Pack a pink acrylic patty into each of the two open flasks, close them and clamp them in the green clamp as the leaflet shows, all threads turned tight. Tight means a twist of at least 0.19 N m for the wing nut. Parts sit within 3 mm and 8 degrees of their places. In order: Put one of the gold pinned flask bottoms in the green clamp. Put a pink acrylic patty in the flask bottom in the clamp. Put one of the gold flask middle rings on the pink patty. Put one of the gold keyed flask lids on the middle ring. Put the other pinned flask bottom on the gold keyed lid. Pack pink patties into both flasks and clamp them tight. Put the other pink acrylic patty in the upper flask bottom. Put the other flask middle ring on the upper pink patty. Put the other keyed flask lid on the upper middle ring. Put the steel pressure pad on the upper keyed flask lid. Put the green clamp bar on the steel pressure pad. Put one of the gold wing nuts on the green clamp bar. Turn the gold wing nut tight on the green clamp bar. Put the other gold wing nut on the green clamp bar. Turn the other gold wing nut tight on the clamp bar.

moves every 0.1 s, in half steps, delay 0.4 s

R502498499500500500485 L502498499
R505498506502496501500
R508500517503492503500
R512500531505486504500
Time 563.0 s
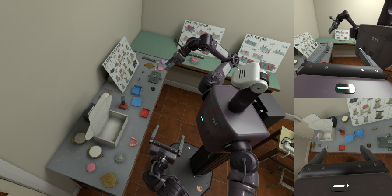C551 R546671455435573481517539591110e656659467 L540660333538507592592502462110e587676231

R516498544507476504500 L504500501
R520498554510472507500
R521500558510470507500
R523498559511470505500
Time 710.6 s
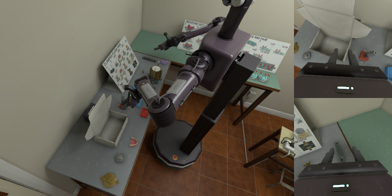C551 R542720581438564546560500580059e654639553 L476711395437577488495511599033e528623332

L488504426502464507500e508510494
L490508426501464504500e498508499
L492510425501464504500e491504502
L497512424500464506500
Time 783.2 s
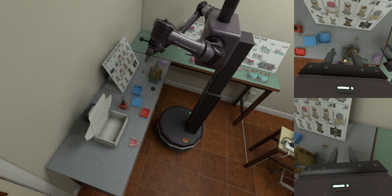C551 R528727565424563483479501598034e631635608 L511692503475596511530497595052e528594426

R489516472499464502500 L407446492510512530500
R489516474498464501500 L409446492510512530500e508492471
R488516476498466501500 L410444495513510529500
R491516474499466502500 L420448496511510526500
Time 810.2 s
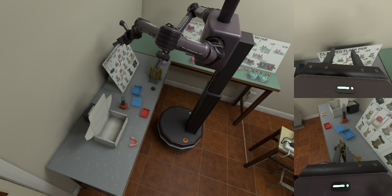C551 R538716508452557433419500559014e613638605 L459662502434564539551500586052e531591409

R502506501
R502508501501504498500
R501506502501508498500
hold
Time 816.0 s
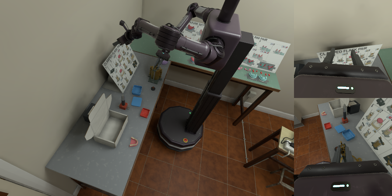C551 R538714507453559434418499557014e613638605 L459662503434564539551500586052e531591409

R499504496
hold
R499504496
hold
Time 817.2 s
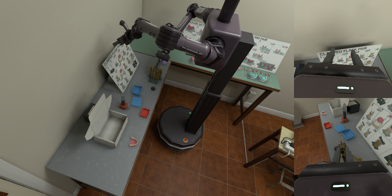C551 R538716507453558434418499557014e612639604 L459662503434564539551500586052e531591409

R502506499500500500500
hold
hold
R502506499500500500500
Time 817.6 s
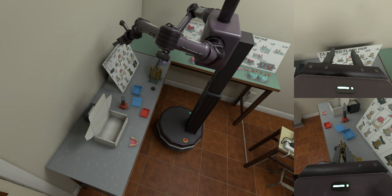C551 R538717507454559434418499557014e612639604 L459662502434564539551500586052e531591409

hold
hold
hold
hold
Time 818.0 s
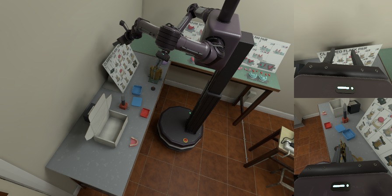C551 R538717507453558433418499557014e613639604 L459662502434564539551500586052e531591409

R504506499
R503506497
R501506496
hold
R501506498
hold
R498506499
R500506500
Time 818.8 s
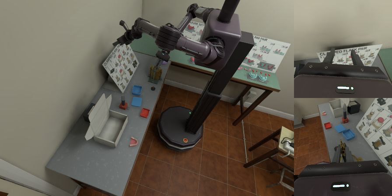C551 R538717507453557433418499557014e613639604 L459662503434564539551500586052e531591409

R501506502
hold
R502506501501500498500
R504506501
R506506502
R506506500
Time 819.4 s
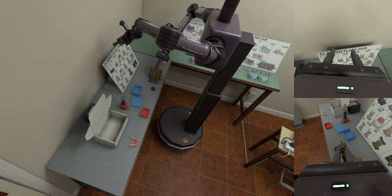C551 R538717507454557432417500556014e613639604 L459662502434564539551500586052e531591409

R507506498
hold
R507506496
R508508494
R506508493
R504506493
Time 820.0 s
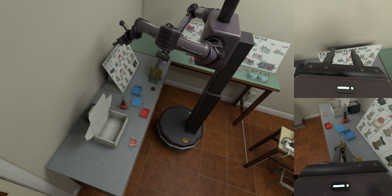C551 R538717507453557433418499557014e613639604 L459662502434564539551500586052e531591409

R505506491
R503506490
R500506492
R498506491
hold
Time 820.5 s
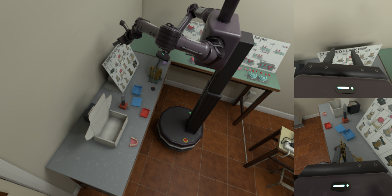C551 R538717507453557433418499557014e613639604 L459662503434564539551500586052e531591409

R496506493
R496504493
R499500496
hold
hold
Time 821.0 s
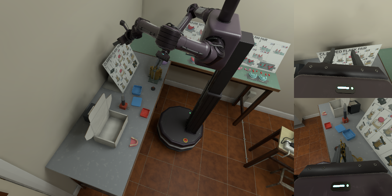C551 R538717507454558433417500557014e612639604 L459662503434564539551500586052e531591409

R499500496
hold
hold
R499494496
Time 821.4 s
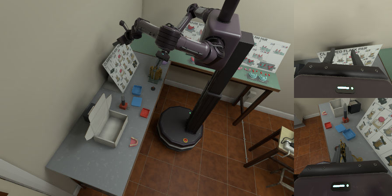C551 R538717507454558433417500556014e612639604 L459662502434564539551500586052e531592409

R499488496
R499482496
R501478496
R502478499
R505488504502500501500
R505496504
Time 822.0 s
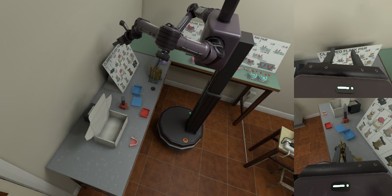C551 R538716507454558433417500556014e613638605 L459663502434564539551500586052e531591409

hold
hold
hold
hold
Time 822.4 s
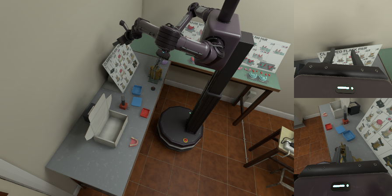C551 R538712507454559433418500557014e614637605 L459662502434564539551500586052e531591409

R501498496
R498498493
R495500490
R495500488
R494500486
R492500483
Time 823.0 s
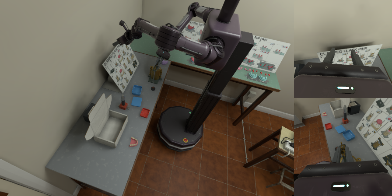C551 R538712507454559433417500557014e614637605 L459662502434564539551500586052e531591409

R490500478498498501500
R499500496500500500500
R502500499500500500500
hold
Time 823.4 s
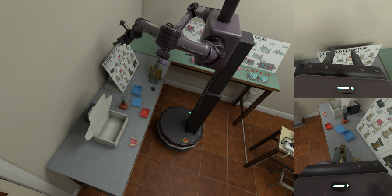C551 R538712507454559434418500557014e612637605 L460662503434564539551500586052e531591409

R503498497
hold
hold
hold
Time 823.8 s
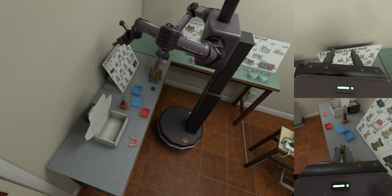C551 R537712506454559434417500556015e612638605 L459663502434565539551500586052e531592409

R501502496499500502500
R501506496
R501508496
hold
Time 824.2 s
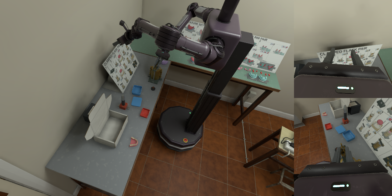C551 R537712506454559434417500556014e612638605 L459662502434564539551500586052e531591409

hold
R501504496
hold
R501506496
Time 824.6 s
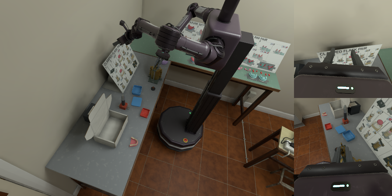C551 R537713506454559433417499556014e613638605 L459662503434564539551500586052e531591409

hold
hold
R501504496
hold
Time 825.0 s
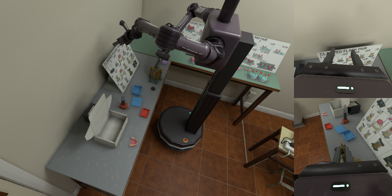C551 R537714506454559433417499556014e613638605 L459662503434564539551500586052e531591409

R499504496
R499504496
hold
hold
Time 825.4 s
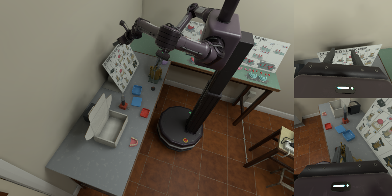C551 R537714506454559433417499556014e613639604 L459662503434564539551500586052e531591409

R500502494
R500504494
hold
hold
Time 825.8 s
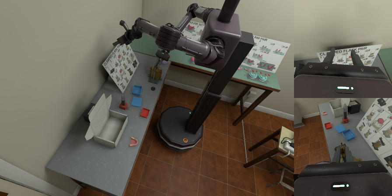C551 R537715507454559433417499556014e612639604 L459662503434564539551500586052e531591409

R499502496
R501504496
hold
R501502496
R502504499
hold
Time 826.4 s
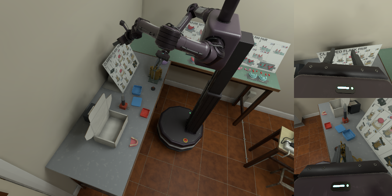C551 R538715507454559433417499556014e612639604 L459662503434564539551500586052e531591409

R503502497498498499500
R502504499
hold
R502504499
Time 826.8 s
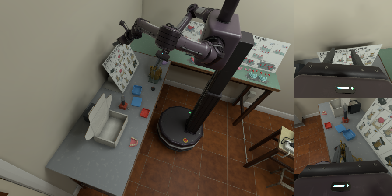C551 R538716507454559433417499556014e612639604 L459662502434564539551500586052e531591409

R502504499
R502506499500500500500
hold
R502506499500500500500
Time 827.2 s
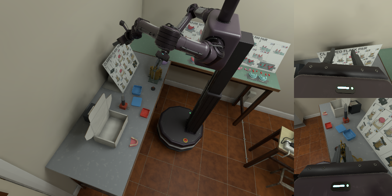C551 R538717507455558432417500556014e612640604 L459662502434564539551500586052e531591409

R502508499
hold
R502508499500500500500
R502506499
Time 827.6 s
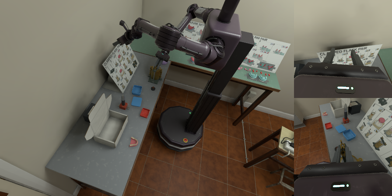C551 R538717507454557432417500556014e613640604 L459662502434564539551500586052e531591409

R501500498
hold
hold
hold
